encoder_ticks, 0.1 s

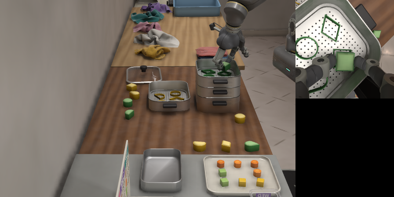R joints -90 38 -97 143 11 47 107, 369 -79 165, 2 -40 -92, -82 -54 22, 30, tips 0 -27 176, 30 104 172, 0 26 178, -30 112 168. Torso joints 716. Base. Camera 972 1703 788, -14 -91 -39, -99 16 -2
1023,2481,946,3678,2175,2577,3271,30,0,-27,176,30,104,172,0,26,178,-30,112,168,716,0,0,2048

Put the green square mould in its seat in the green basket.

1023,2481,946,3677,2175,2578,3271,15,0,-22,175,30,104,172,0,19,176,-30,112,167,716,0,0,2048
